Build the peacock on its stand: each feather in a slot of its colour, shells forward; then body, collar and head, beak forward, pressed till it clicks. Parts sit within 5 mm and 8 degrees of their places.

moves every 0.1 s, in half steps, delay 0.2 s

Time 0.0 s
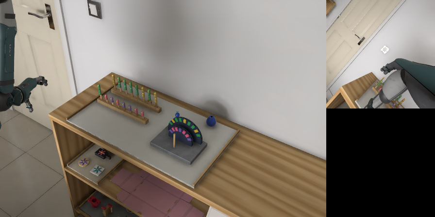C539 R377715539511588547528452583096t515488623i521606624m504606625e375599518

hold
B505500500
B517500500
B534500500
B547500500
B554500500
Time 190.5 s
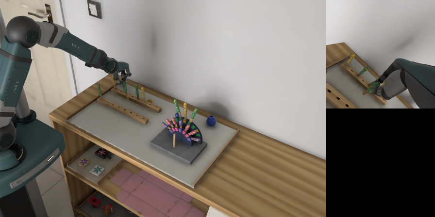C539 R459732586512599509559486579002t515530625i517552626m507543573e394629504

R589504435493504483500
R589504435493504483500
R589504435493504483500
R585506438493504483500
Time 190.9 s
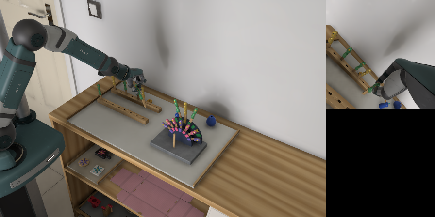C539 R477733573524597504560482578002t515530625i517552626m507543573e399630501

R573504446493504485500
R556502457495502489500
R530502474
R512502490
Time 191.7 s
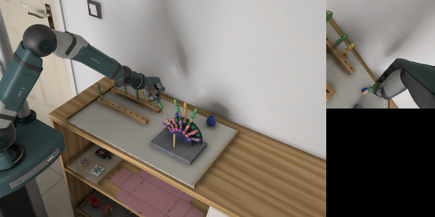C539 R496734560536593497559479578002t515530625i517552626m507543573e407633498

B496500500
B488500500
R498500501 B478500500
B468500500
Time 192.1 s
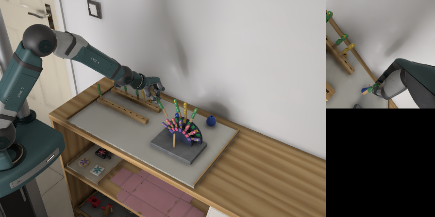C539 R496734560536593498559479578002t515530625i517552626m507543573e407633498

B460500500
B453500500
B446500500
B440500499
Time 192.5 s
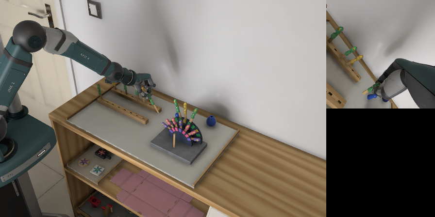C539 R484734568536593497559479578002t515530625i517552626m507543573e397633505

B435500499
B431500499
B427500500
B426500500
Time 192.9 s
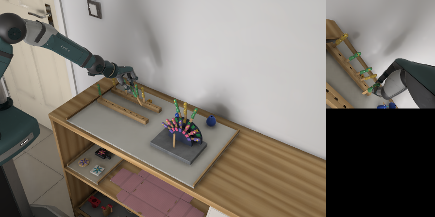C539 R464734583536593497560479578002t515530625i517552626m507543573e378633519

B426500500
B427500500
B429500499
B432500499
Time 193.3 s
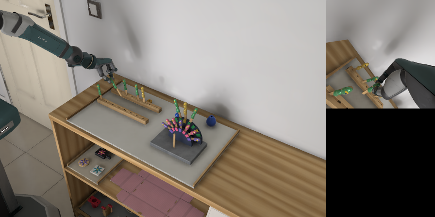C539 R440734601536593497560479578002t515530625i517552626m507543573e354633537

B436500499
B442500500
B449500500
B456500500
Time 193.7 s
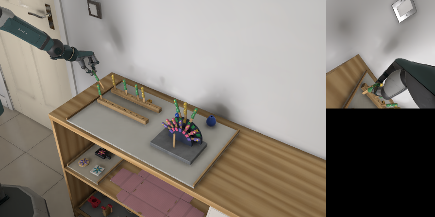C539 R417734617536593497560479577002t515530625i517552626m507543573e331633553

B463500500
B472500500
B482500500
B491500500
